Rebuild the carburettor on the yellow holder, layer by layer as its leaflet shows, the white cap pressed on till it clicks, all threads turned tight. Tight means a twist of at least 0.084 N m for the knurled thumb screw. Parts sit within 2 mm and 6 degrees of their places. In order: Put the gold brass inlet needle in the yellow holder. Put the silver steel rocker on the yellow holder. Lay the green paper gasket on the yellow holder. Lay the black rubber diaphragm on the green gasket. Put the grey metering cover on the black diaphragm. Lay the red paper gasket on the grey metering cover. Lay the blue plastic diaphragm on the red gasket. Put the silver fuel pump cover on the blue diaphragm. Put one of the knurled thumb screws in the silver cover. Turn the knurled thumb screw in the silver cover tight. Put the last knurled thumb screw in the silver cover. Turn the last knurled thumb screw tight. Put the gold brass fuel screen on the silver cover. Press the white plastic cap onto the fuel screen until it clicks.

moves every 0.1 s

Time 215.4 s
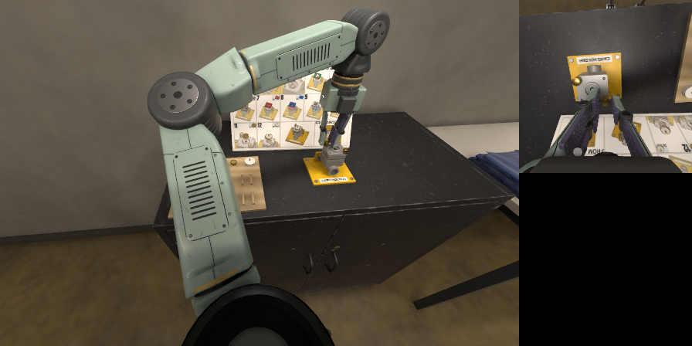C545 R550577362499600500401499488019e472537322

R500500499501445500500e500500500
R500500500501445500500
R500500500500444500500e500500500
R500500500500445500500
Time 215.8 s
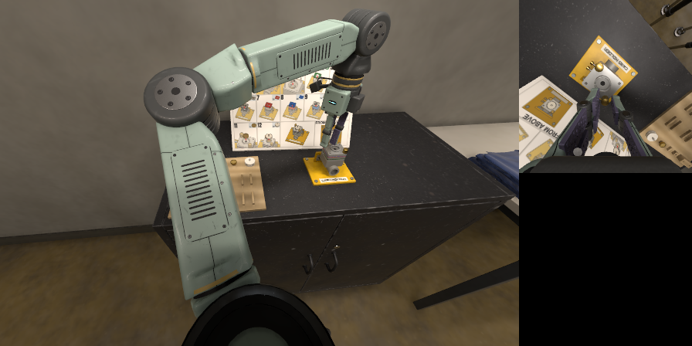C545 R550577362499600500438499421019e472535322

R501500500500445500500e501494497
R500500500501456500500e500495497
R500500499501477500500
R500500500500493500500
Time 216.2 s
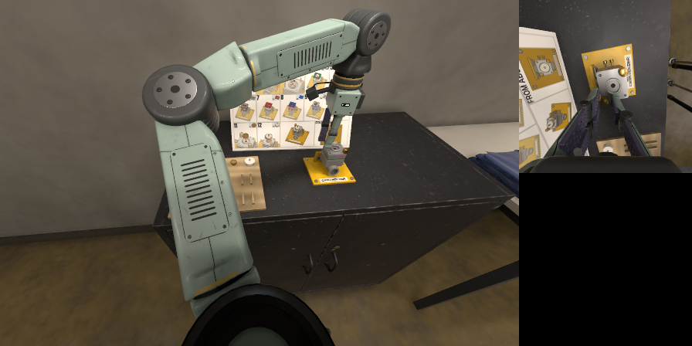C545 R550577362499600500492500400019e472534321

hold
hold
R500500500500501500481
hold
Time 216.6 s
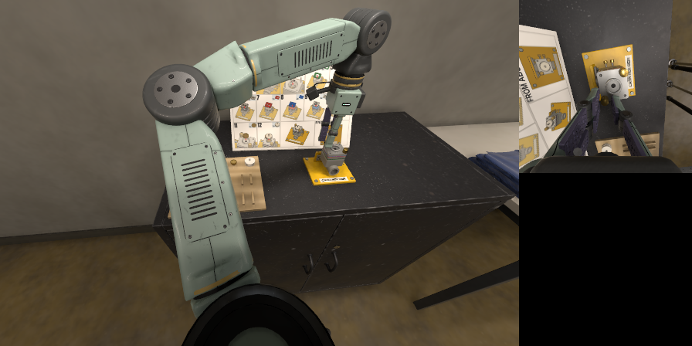C545 R550577362499600500493500400019e472534321

hold
hold
hold
hold
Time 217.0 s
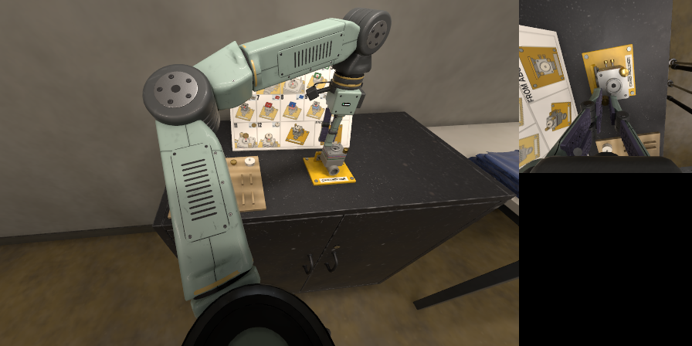C545 R550577362499600500492500400011e472534321

R500500500500511500500
R500500500500532500500
R500500500499548500500
R500500500499555500500
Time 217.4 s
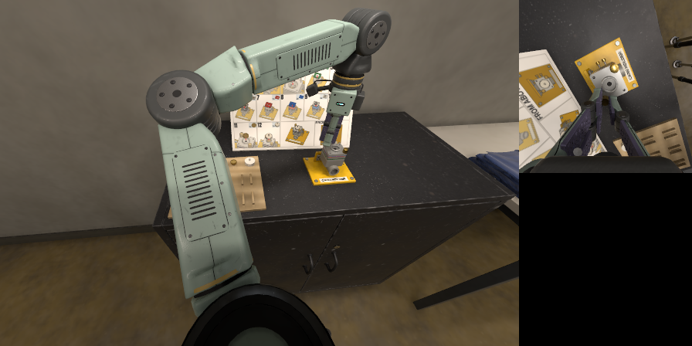C545 R550577362499600500455500411010e472537322

R500500500499555500500e501519510
R500500500499556500500
R500500500499556500500
R500500500499554500500
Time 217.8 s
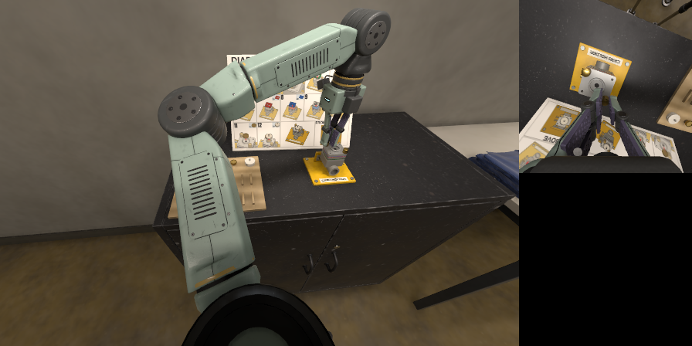C545 R550577362499600500405499468010e472544326

R500500500499555500500e500503501
R500500500499555500500
R500500500499556500500e500500500
R500500500499556500500e500498499
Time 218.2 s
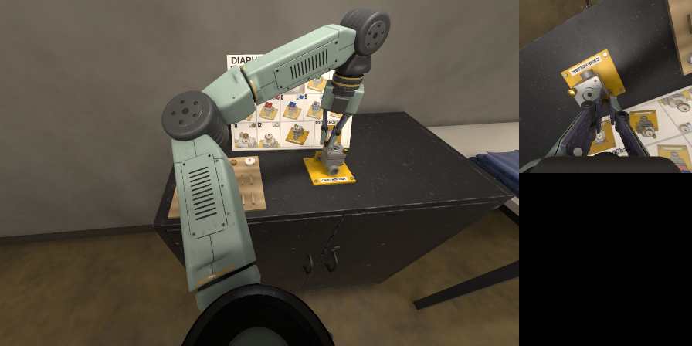C545 R550577362499600500410499544010e473546327

R501500500499555500500
R501500500499555500500e501499500
R501500500499556500500e500499500
R501500500499555500500
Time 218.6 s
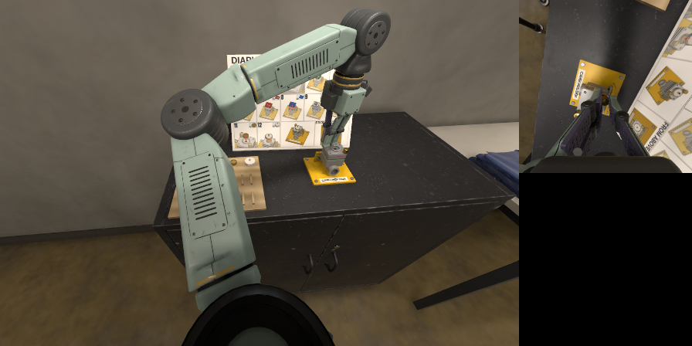C545 R550577362499600500468499595010e473545327

R501500500499554500500e500499499
R501500500499555500500
R501500500499555500500e499499499
R501500500499555500500e499498499
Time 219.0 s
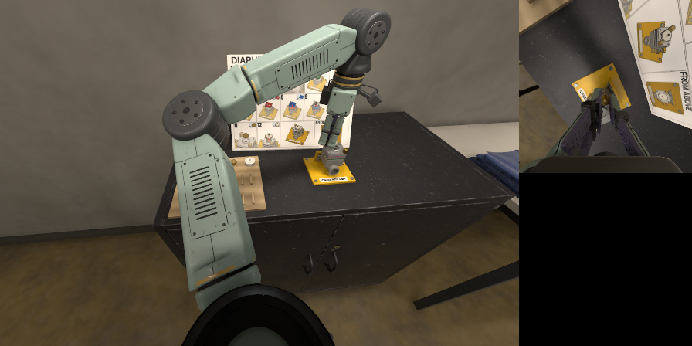C545 R550577362499600500544500590010e473545327

R501500499499556500500
R501500499499555500500e500499499
R500500499499555500500e499499499
R500500499499555500500
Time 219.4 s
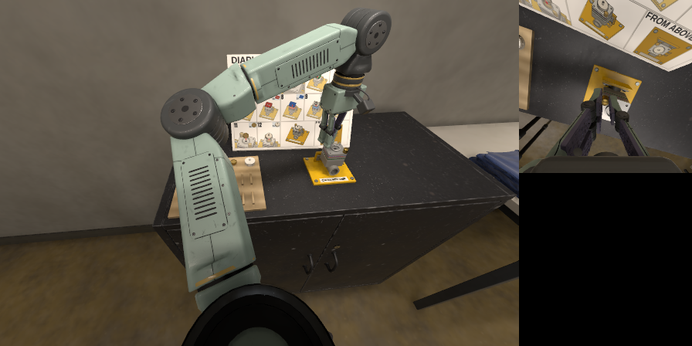C545 R550577362499600500595501532010e473545326

R500500499499555500500e500499500
R500500499499556500500
R500500499499556500500
R500500499499554500500e502504502
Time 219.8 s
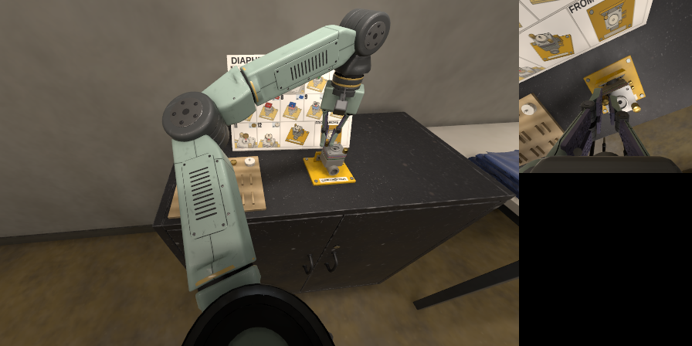C545 R550577362499600500590501456010e473547327

R500500499499543500500e500495498
R500500499500523500500
hold
hold
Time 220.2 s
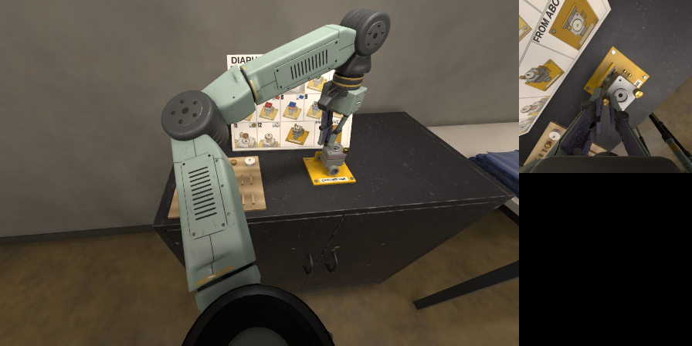C545 R550577362499600500566500425010e473546327

R500500500500500500510
R500500500500500500509
hold
hold
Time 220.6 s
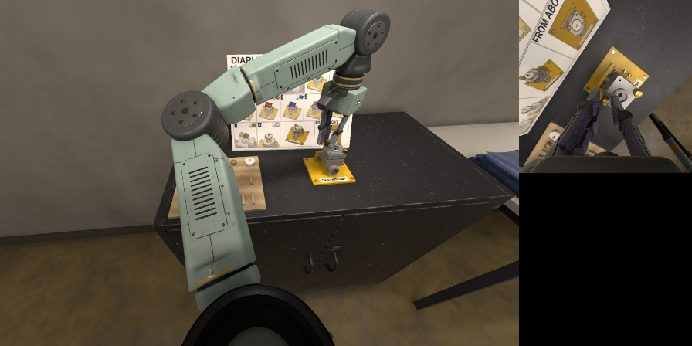C545 R550577362499600500566500425019e473546327

R500500500500496500500
R500499500500478500500
R500499500500458500500
R500500500501448500500e498483492
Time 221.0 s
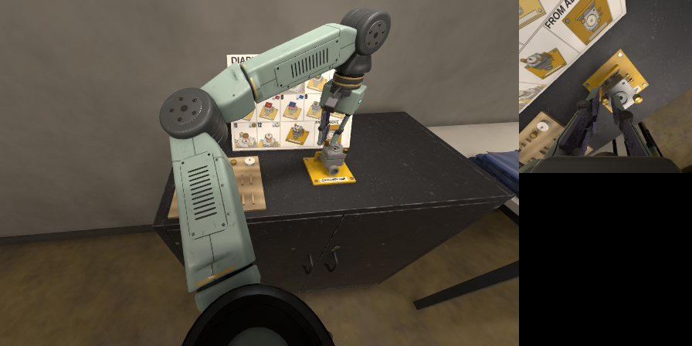C545 R550577362499600500585501447019e472544326

R500501500501446500500
R500500500500445500500
R500499501500445500500
R500500501500445500500e500493496
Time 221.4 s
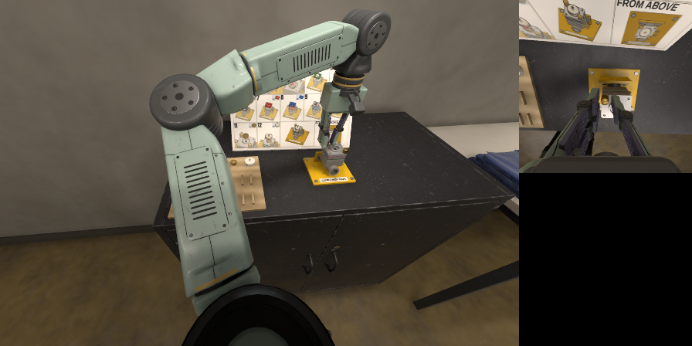C545 R550577362499600500598501521019e472537323

R500500500501444500500e500496498
R500500500501445500500e499501500
R500499500501445500500e499499499
R500500500501445499500e499503501
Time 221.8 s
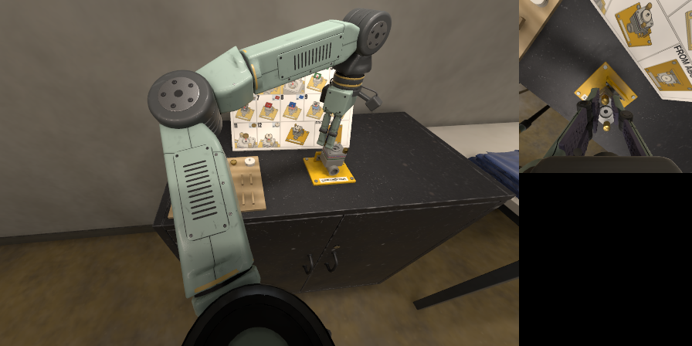C545 R550577362499600500554501584019e472536322

R499500501501445500500e499501500
R499500501500445500500e500498499
R500500500500445500500e500500500
R500500499501445500500e499500500
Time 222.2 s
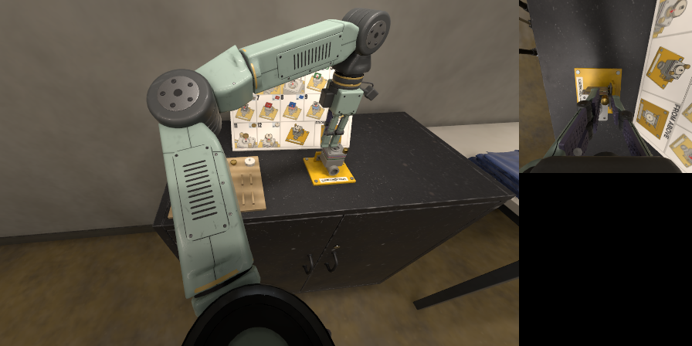C545 R550577362499600500479500598019e472536322

R500500500501445500500e499503501
R499500500501446500500
R500501500500445500500e499502500
R500500499500445500500e499500500
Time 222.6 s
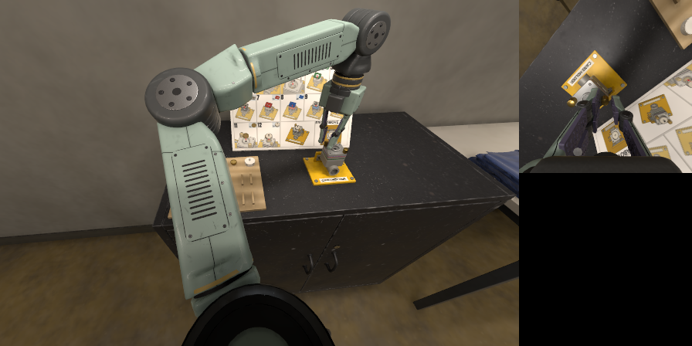C545 R550577362499600500416499555019e472536322

R500500500501445499500e499502501
R500499500501445500500e499499499
R500500499500444500500e500502501
R500500499500445500500e500501500
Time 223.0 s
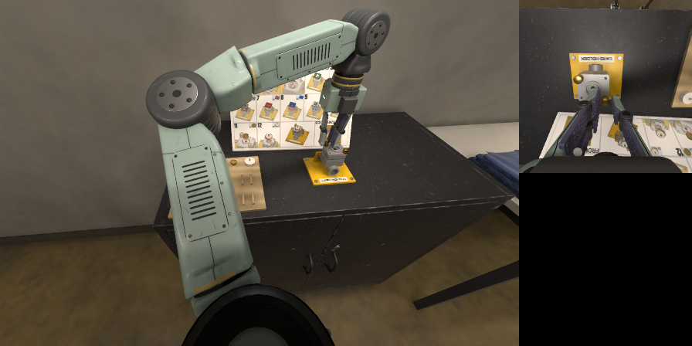C545 R550577362499600500402499480019e472536322

R500501500501445500500e500498499
R500500500501445500500e500500500
R500500500500445500500
R500500500500445500500e500501500
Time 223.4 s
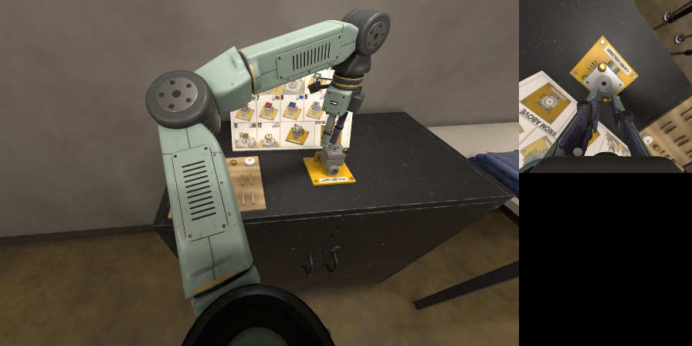C545 R550577362499600500444500417019e472536322

R500499500501448500500e500500500
R501500500500467500500
R500500500500487500500
hold
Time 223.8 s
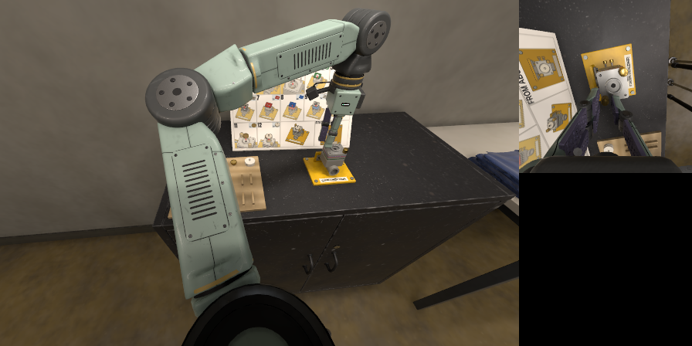C545 R550577362499600500490500400019e472535322

hold
hold
hold
R500501500
hold
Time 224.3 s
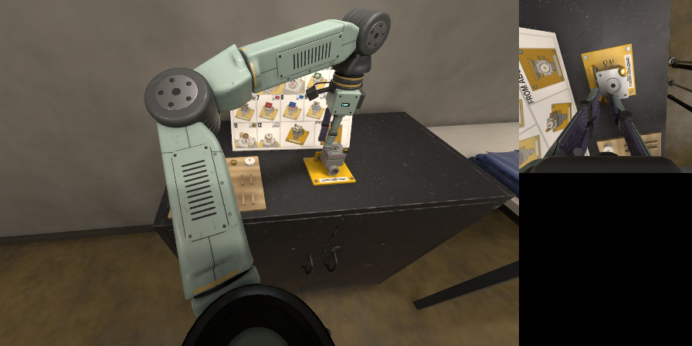C545 R550577362499600500490500400019e472535322

R500501500
hold
hold
R500500500500500500481
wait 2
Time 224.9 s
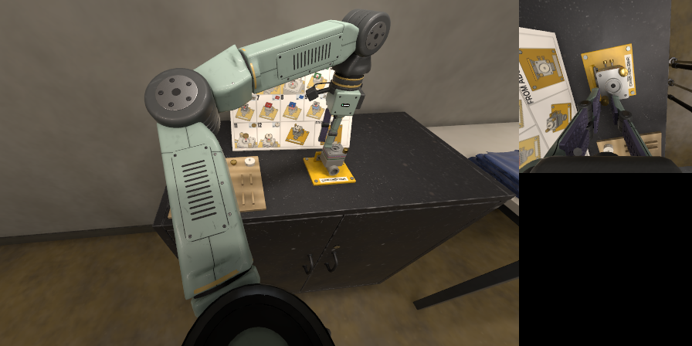C545 R550577362499600500490500400015e472535322

hold
hold
hold
R500500500500511500500
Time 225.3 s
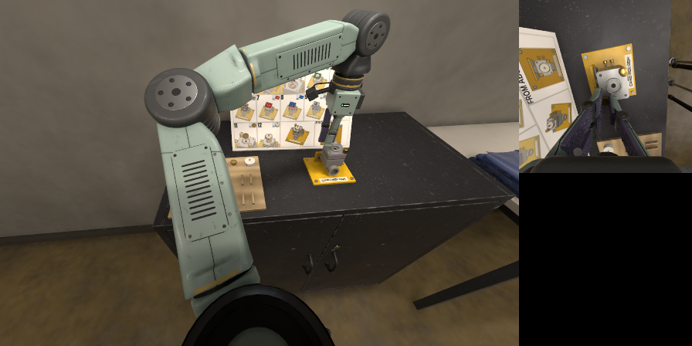C545 R550577362499600500490500400010e472535322

R500500500500532500500
R500500500499548500500
R500500500499555500500
R500500500499555500500
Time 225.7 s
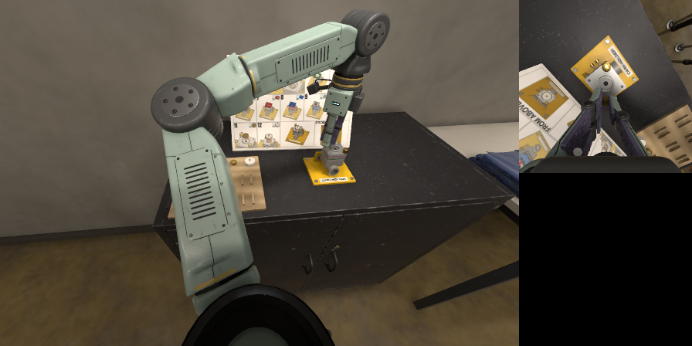C545 R550577362499600500437499422010e472540324

R500500500500555500500e501517508
R500500500500555500500
R500500500499555500500e501506503
R500500500499555500500e500500500
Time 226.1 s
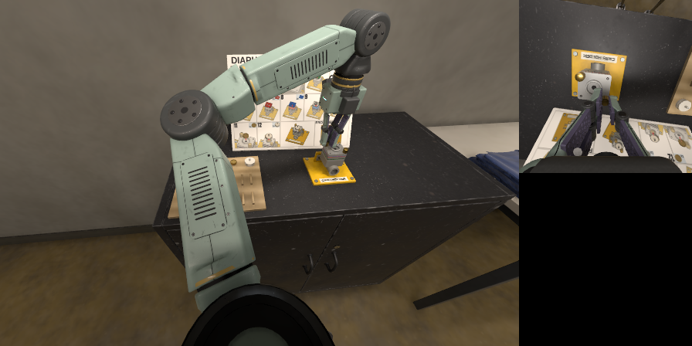C545 R550577362499600500401499489010e472545326

R500500500499555500500
R500500500499556500500e501499500
R500500500499555500500
R500500500499555500500e500499500
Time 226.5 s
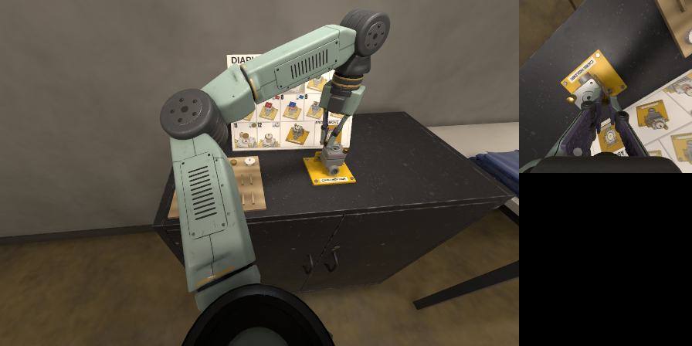C545 R550577362499600500422499562010e472545327

R500500500499554500500e500498499
R500500500499554500500
R500500500499556500500e501499500
R500500500499556500500e500499500
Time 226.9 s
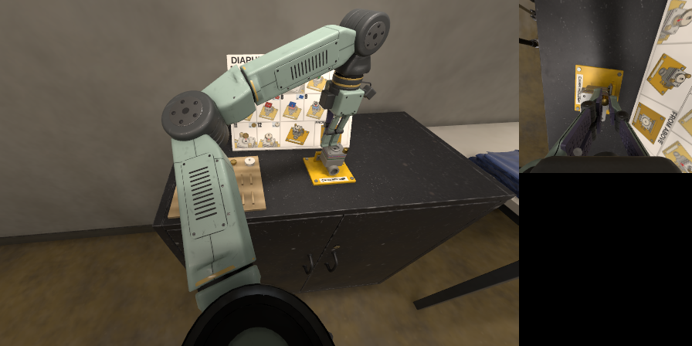C545 R550577362499600500488500599010e473545327

R500500500499555500500
R500499500499554500500e500499499
R500499500499555500500
R500499499500554500500e501498500
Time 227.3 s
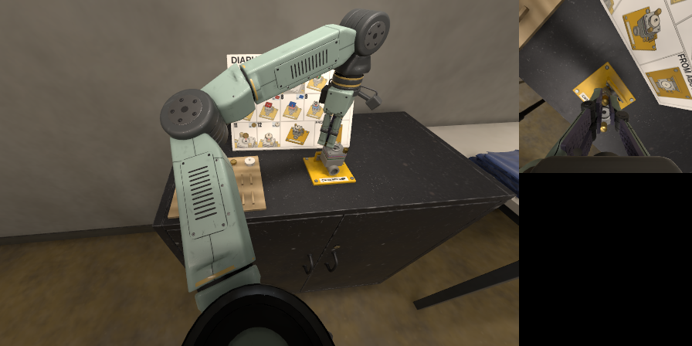C545 R550577362499600500562500579010e473545327

R500499499499554500500e500497499
R500499499499554500500
R500499499499555501500e502498500
R500499499500556501500e501499500
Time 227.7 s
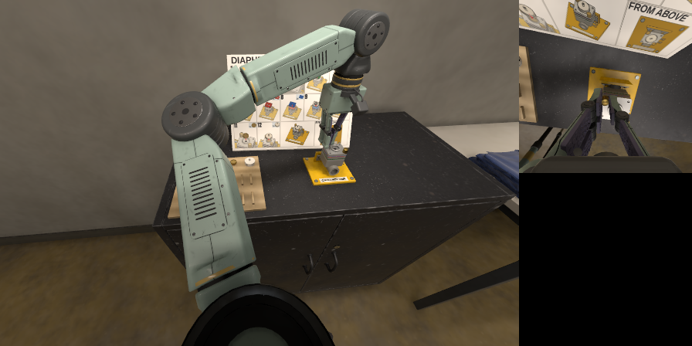C545 R550577362499600500599501513010e473545327

R500499499500555500500
R500499499499556500500e500500500
R500499499499555501500e500495498
R500499499500543500500
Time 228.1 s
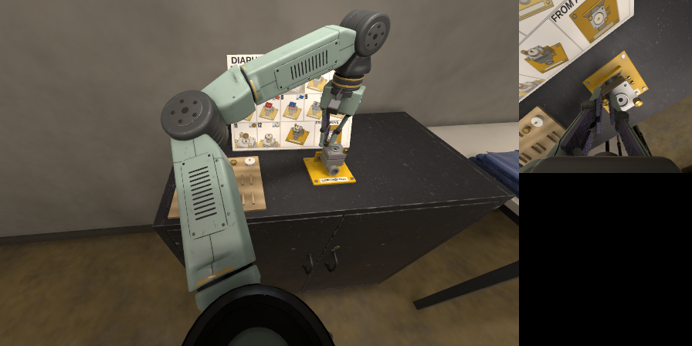C545 R550577362499600500580501440010e472545327

R500499500500523500500
hold
hold
R500499500500500500500
hold
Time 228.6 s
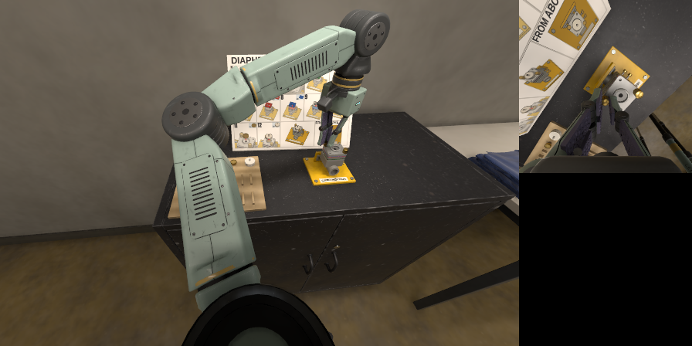C545 R550577362499600500566501425010e473546327

R500499500500500500510
R500499500500500500509
hold
hold
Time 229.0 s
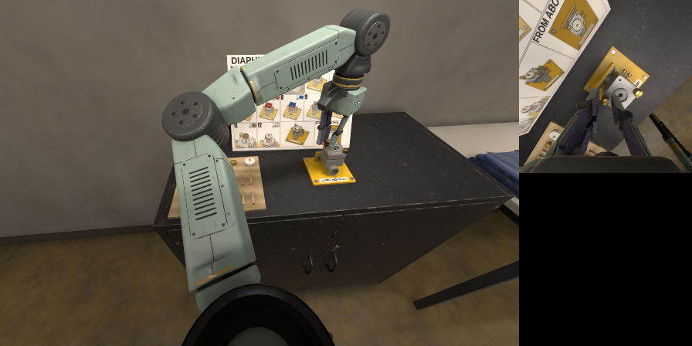C545 R550577362499600500566501425019e473546327

R500501500500488500500
R500501500500465500500
R500500500500448500500
R500500500501442500500
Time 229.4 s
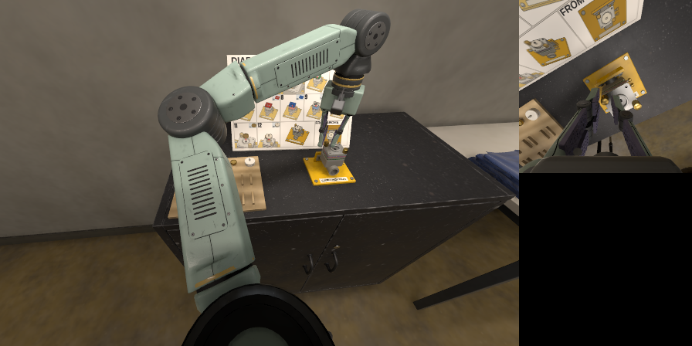C545 R550577362499600500594501466019e472543326

R500500501501441500500
R500500501500441500500
R500500501500441500500
R500500500501441500500e499492495
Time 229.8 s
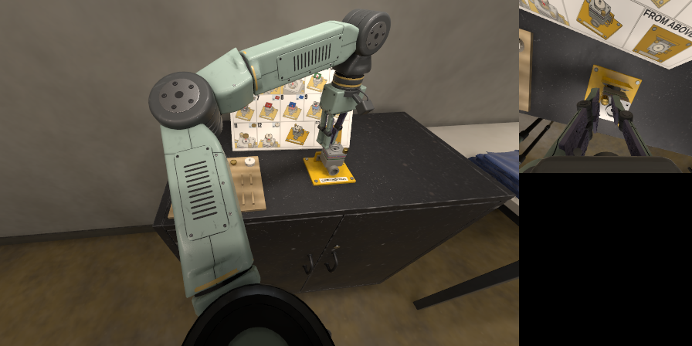C545 R550577362499600500588501548019e472537323

R499500500501442500500
R500500500501441499500e499502501
R500500501501441500500
R500501500500441500500e499505502
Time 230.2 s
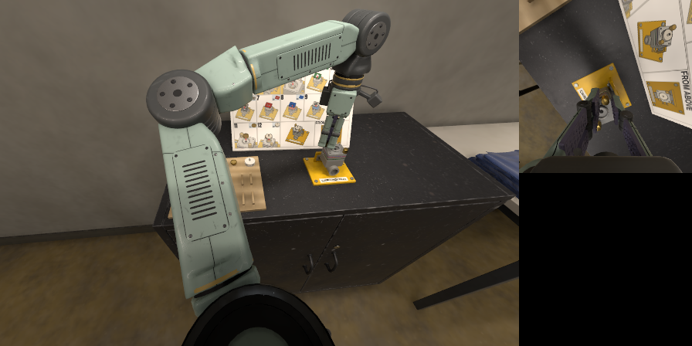C545 R550577362499600500525500597019e472536322

R499500500500440500500e500500500
R500500500501441500500e499505502
R500500501501442500500
R500500500501441500500e499503501
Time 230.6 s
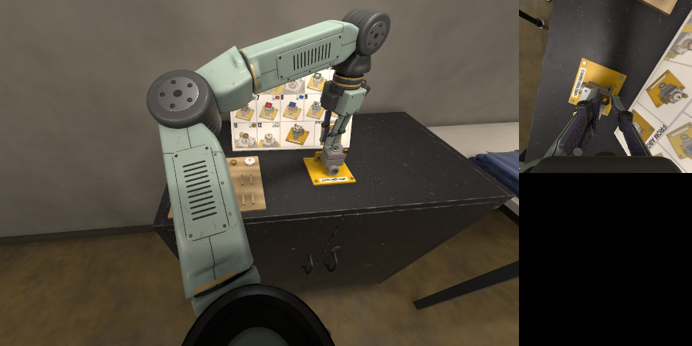C545 R550577362499600500444499583019e472536322

R499500500501440500500
R500501499501441500500e499501500
R500500500501441500500e500498499
R500501500500441500500e500503502
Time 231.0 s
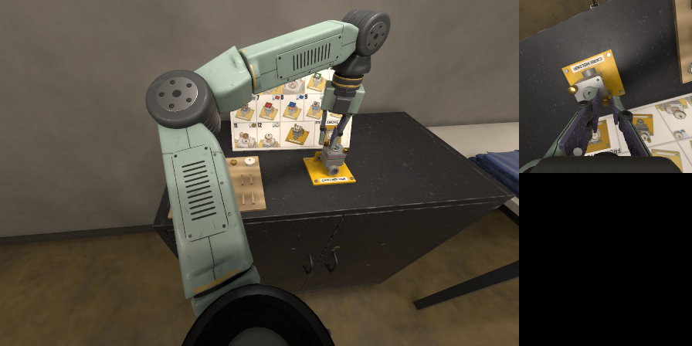C545 R550577362499600500401499515019e472536322

R500500500500441500500e500499499
R500500499501441500500e500502501
R500500500501442500500e499499499
R500500500501441500500e499502501
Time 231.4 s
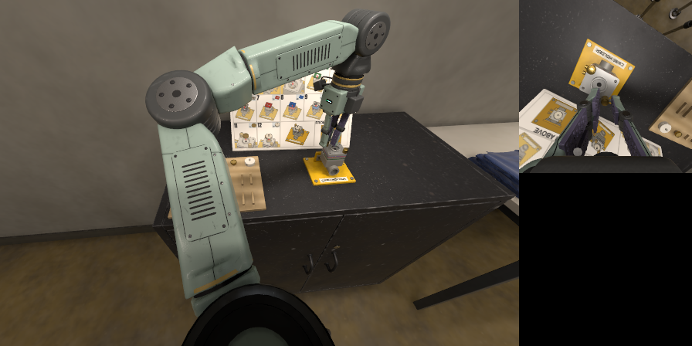C545 R550577362499600500423499436019e472536322

R500500500500442500500e501499500
R501501500500441500500
R500500500501454500500
R500499500501475500500
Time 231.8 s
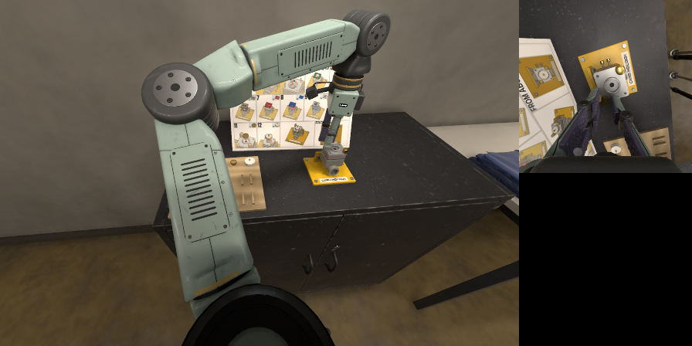C545 R550577362499600500483500401019e472533320

hold
hold
hold
R500500499500500500481
hold
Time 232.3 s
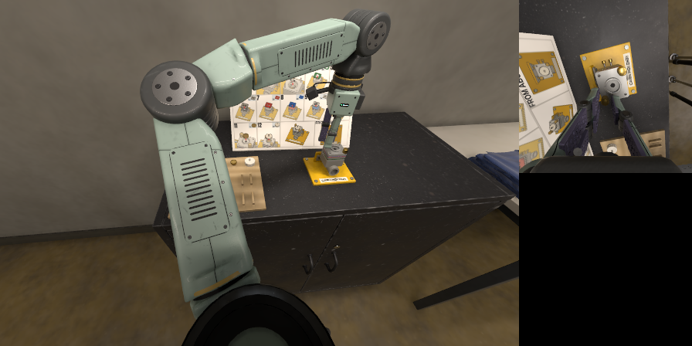C545 R550577362499600500485500401019e472533320

hold
hold
hold
hold
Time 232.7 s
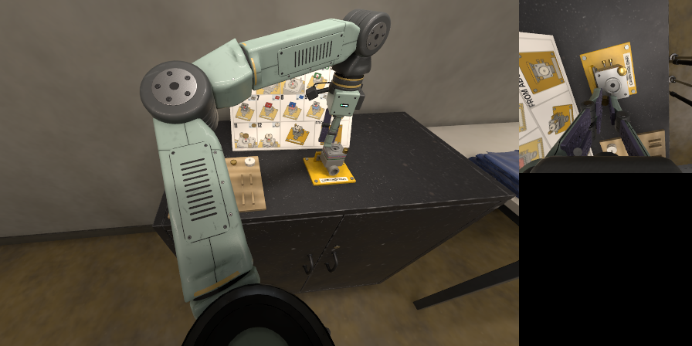C545 R550577362499600500485500401010e472533320

R500500500500512500500
R500500500499533500500
R500500500499549500500e499518510
R500500500499554500500
